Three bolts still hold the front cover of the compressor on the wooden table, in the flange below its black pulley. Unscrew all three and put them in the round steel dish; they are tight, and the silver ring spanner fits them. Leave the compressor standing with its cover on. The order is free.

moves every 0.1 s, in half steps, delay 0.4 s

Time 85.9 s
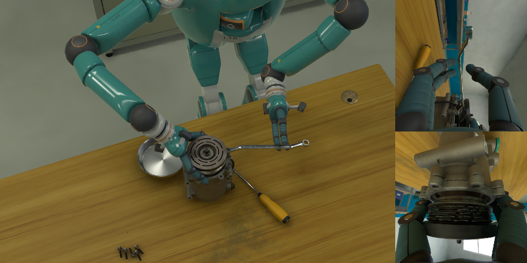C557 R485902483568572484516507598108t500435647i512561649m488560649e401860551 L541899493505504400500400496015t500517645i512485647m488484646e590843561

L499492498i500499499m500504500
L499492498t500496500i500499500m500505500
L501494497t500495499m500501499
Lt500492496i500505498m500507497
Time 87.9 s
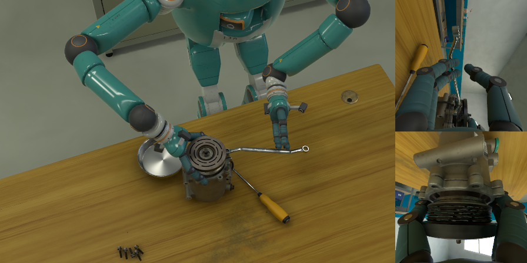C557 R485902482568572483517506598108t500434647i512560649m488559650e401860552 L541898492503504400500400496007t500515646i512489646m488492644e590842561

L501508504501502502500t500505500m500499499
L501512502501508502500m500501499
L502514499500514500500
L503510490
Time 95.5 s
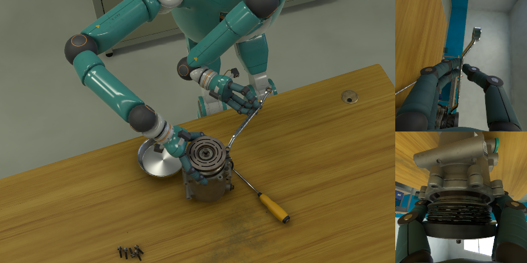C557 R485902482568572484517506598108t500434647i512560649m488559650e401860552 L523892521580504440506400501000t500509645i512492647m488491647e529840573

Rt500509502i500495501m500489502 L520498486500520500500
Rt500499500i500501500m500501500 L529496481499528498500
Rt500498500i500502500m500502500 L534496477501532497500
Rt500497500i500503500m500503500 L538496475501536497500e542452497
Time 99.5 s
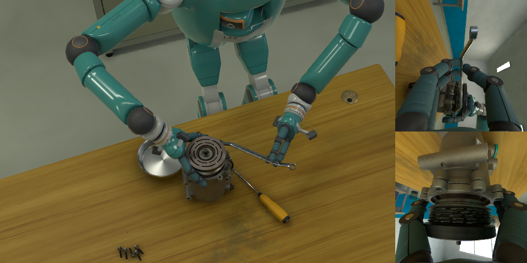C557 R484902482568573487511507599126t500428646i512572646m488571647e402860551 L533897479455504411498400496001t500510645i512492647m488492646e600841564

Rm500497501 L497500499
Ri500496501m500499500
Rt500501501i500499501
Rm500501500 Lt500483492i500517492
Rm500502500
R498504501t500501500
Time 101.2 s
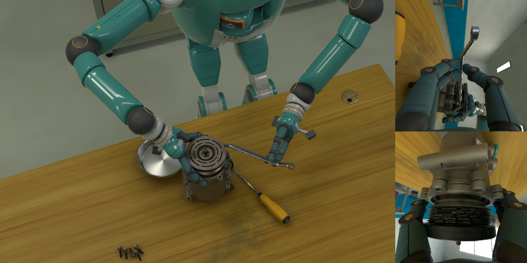C557 R484903482567573487511507599126t500428646i512573647m488570647e402860551 L532897479455504411498400496001t500510646i512492647m488492646e600841564

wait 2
Rt500503501i500496501m500498501 L498498501498500494500t500480490i500519490m500518490
R503500501t500514504i500487504m500489503 L498496501494500489500t500473484i500524486m500523486e504500500
Rt500527505i500477505m500479505 Lt500472484i500525486m500524486
Rt500537504i500471505m500473504
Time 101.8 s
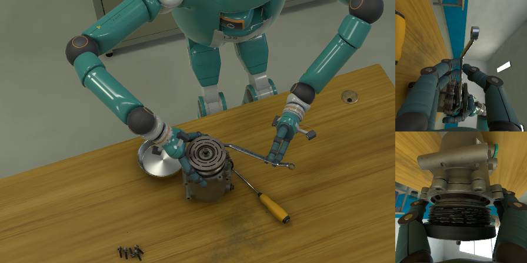C557 R484902482567573487511507599126t500428646i512573647m488571647e402860551 L532897479455504411498400496001t500510646i512492647m488492646e600841564

Ri500472505 L500500500501500504500
Rt500534502i500473504m500478502 L500500500505500509500e516516503
Rt500534501
Ri500475503 L502500499
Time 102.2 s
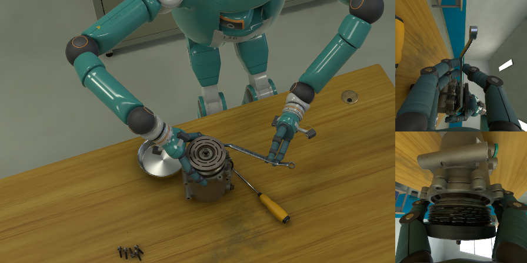C557 R484902482568573487512507599116t500433647i512569648m488563649e402860551 L532897479456504410494400499000t500510645i512492647m488493646e600842564

Ri500477504
hold
hold
hold
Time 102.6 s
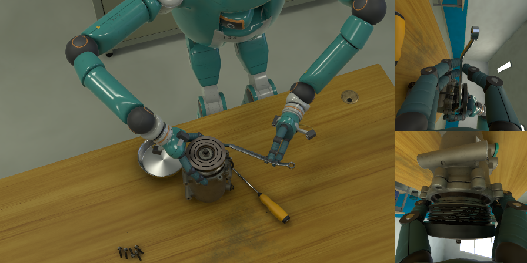C557 R484902482568572486512508599111t500435647i512564648m488561650e402860551 L532897479456505410498400496000t500509645i512493647m488493646e602844565

L502498499501500502500
hold
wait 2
L502502499t500485493i500513494m500513494
L502504499t500501500i500501500m500501500
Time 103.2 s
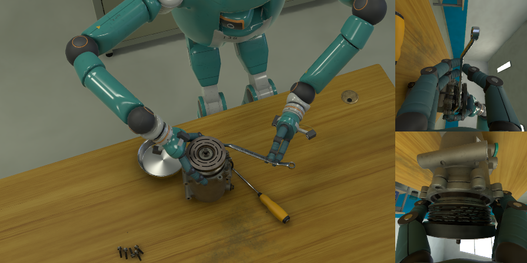C557 R484902482568573487512508599111t500434647i512564648m488561650e402860551 L532897479455504411498400496000t500509645i512493647m488493646e602843565

L502506499t500502500i500499500m500499500
L502508499t500503500i500498500m500497500
L500510500t500503499i500497499m500496499
L499510498t500507499i500491499m500492499
L493506492t500506500i500491499m500493500
L486502486500502500500i500491500
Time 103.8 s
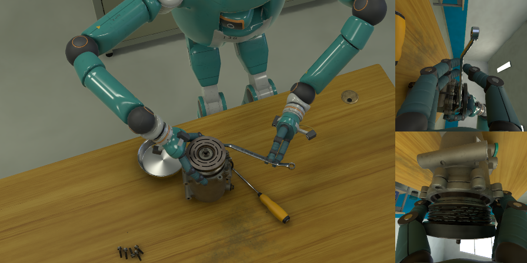C557 R484902482567573487512508599111t500434647i512564648m488561650e402860551 L532897479455504411498400496004t500512646i512491647m488491647e603844565

L485500482i500496500
L486500484i500500501
L492500490i500502500
hold
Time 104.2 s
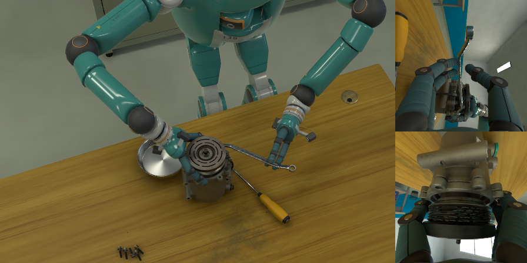C557 R484902482567573487512508599111t500435647i512564648m488561650e402860551 L532899478456504411498400496016t500517645i512484646m488485646e602846564

L500502500
hold
hold
hold
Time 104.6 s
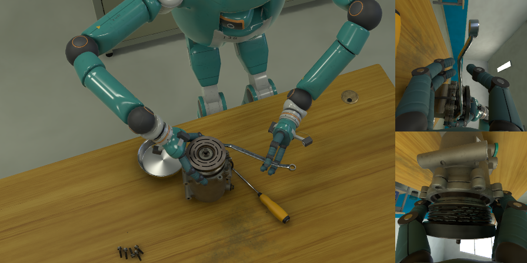C557 R484902482568573487512508599111t500435647i512564648m488561650e402860551 L529899475455504411498400496020t500519646i512481647m488483646e599847563

L500498500t500495500i500505500m500504501
hold
L500496500t500495500i500505500m500504500
L500496500t500495500i500505500m500506500
L503494501500498500500t500495500i500505500m500506500
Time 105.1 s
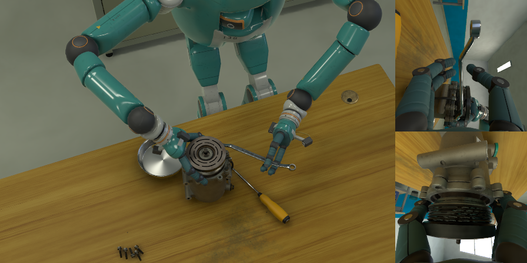C557 R484902482567573487512508599111t500435647i512564648m488561650e402860551 L529899475455504411498400496019t500519646i512482647m488483646e599847563

L503494503t500495500i500505500
L505492509500496500500t500495500i500505500m500506500
L507494512500494500500t500495500i500505500m500505500
L509494518500490500500t500499499i500501499m500502499
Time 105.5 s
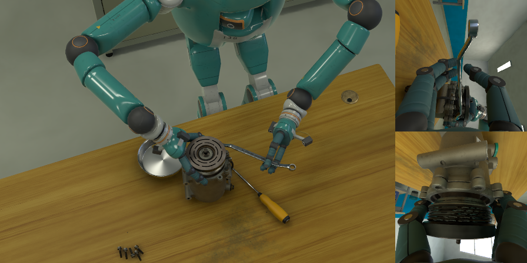C557 R484902482567573487512508599111t500435647i512564648m488561650e402860551 L529898475455504411498400496007t500512646i512488647m488488647e600847563

L509494524500488500500t500493496i500505497m500506497
L509496529499486498500t500484490i500512493m500513492e492482501
L509500529499486498500t500475484i500520489m500520488e489486498
L507504531500484500500t500475483m500521488
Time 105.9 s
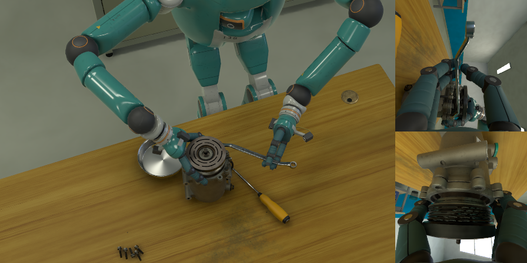C557 R484902482567573487512508599111t500435647i512564648m488561650e402860551 L530897477458504409498400496000t500506646i512493647m488494647e600845563

R498504501m500477502 L509504535501484502500i500518490
L509504535500482500500
Ri500480503m500475502 L507506536502482499500
L508504538502480499500
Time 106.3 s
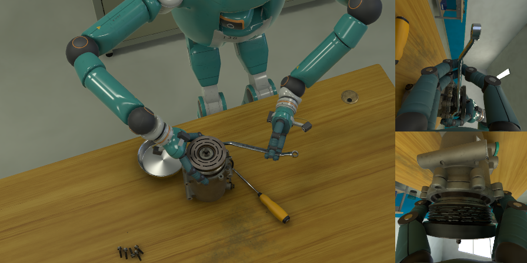C557 R485902482568572488510508599110t500435647i512563648m488561650e402860551 L532896482468504405498400496000t500503643i512496644m488496645e599841564

Ri500479503m500473502 L508504538500476500500
L506506538500474500500
L506506538502474499500
L503506537502476499500
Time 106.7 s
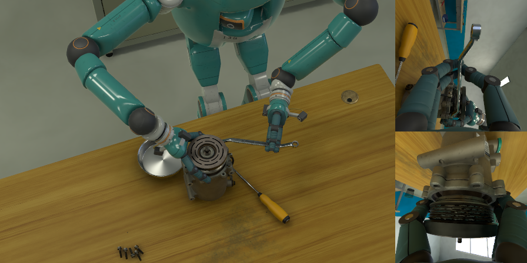C557 R485902483569572489507509599108t500438648i512563648m488563649e403861550 L533896489481504402499400496000t500503643i512497644m488497645e596841563

Rt500530501i500478503m500471503 L501504532500478500500
L501504519500486500500
hold
L501504504t500478485i500518490
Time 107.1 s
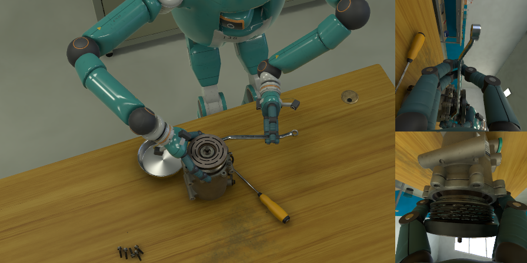C557 R485902483569572489506509599108t500439648i512563648m488563649e403861550 L534896495499504400500400496000t500503643i512497644m488497645e590843561

Lt500478486
hold
Lt500478485
hold
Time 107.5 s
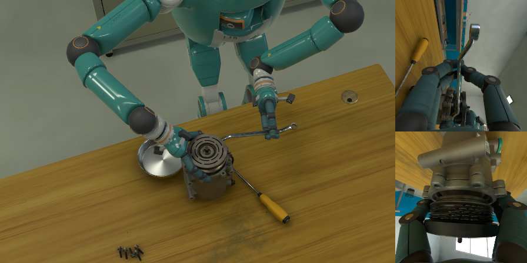C557 R485902483568572488507509599108t500438648i512563648m488563649e402861550 L534896498507504400500400496000t500502642i512497644m488498645e586845560

L498502501500498500500
L497502510500490500500
L497502520501482502500
R493508494503508501500 L494502530501474502500e459516492
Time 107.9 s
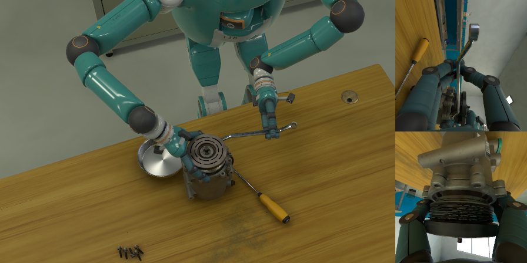C557 R485902483568572488509509599108t500438648i512563648m488563649e402860551 L534896499507504400500400496000t500501642i512498644m488498645e587845560

L492502535500470500500e448520492
Rt500529501m500470503 L488504536500468500500e444520493
R496508495504508500500 L487506535502468499500e412480503
L487502533500466500500e382446516
